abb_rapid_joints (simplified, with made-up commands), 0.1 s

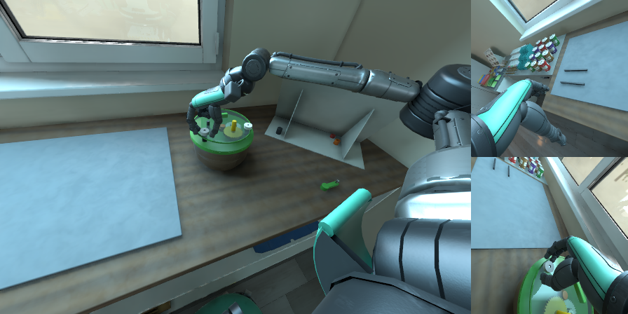R joints 133 73 -120 114 100 -48 -1, 517 -226 153, 2 3 -100, 77 64 3, 31, tips 15 24 124, 24 69 125, 6 70 126, -10 40 66, -22 39 59. L joints 13 54 38 135 49 -115 38, 388 429 212, 0 0 -100, -86 -51 0, 96, tips 15 12 123, 21 -106 124, 4 -106 125, -13 -107 122, -28 -104 102. Torso joints 181. Base. Head -35 35. Camera 160 -50 448, 54 -47 -70, -56 -82 12
T_ROB_R: MoveAbsJ [133.3,73.0,-119.7,114.3,99.8,-48.2,-1.2], v10, fine, tool0;
T_ROB_R: g_MoveTo 30.6;
T_ROB_R: Set_thumb [14.9,23.9,124.2];
T_ROB_R: Set_index [24.1,69.4,125.3];
T_ROB_R: Set_middle [5.8,69.8,125.5];
T_ROB_R: Set_ring [-10.2,39.9,65.8];
T_ROB_R: Set_little [-21.5,38.9,59.5];
T_ROB_L: MoveAbsJ [12.7,53.9,37.8,134.8,49.4,-115.4,37.5], v10, fine, tool0;
T_ROB_L: g_MoveTo 96.0;
T_ROB_L: Set_thumb [15.1,12.0,123.1];
T_ROB_L: Set_index [21.1,-105.7,124.2];
T_ROB_L: Set_middle [4.0,-106.2,125.3];
T_ROB_L: Set_ring [-12.5,-106.9,121.5];
T_ROB_L: Set_little [-28.1,-104.4,102.2];
Set_torso [180.8];
Set_base [0.0,0.0,0.0];
Set_head [-34.6,34.9];

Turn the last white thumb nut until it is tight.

T_ROB_R: MoveAbsJ [133.2,73.0,-119.5,113.9,100.2,-48.5,-1.5], v20, fine, tool0;
T_ROB_R: g_MoveTo 30.5;
T_ROB_R: Set_thumb [14.5,24.6,124.4];
T_ROB_R: Set_index [24.1,67.9,125.3];
T_ROB_R: Set_middle [6.3,68.4,125.6];
T_ROB_R: Set_ring [-10.2,39.9,65.9];
T_ROB_R: Set_little [-21.3,39.0,59.2];
T_ROB_L: MoveAbsJ [12.8,54.0,37.7,134.8,49.5,-115.4,37.6], v10, fine, tool0;
